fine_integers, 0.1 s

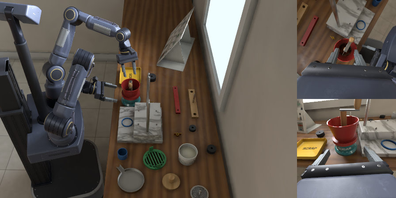R 389 69 73, 92 -16 -35, -17 -99 1, 110. L 482 62 220, 6 -40 -91, -99 -16 1, 50. Base. Camera 201 -1245 1396, 20 66 -72, 96 -26 3
38916,6860,7349,24932,-2106,17260,11000,48248,6229,22040,21578,-18332,4535,4976,0,0,0

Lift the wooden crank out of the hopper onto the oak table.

38972,7260,5362,24979,-1762,17469,11000,48247,6238,21916,21624,-18273,4556,4976,0,-2,0
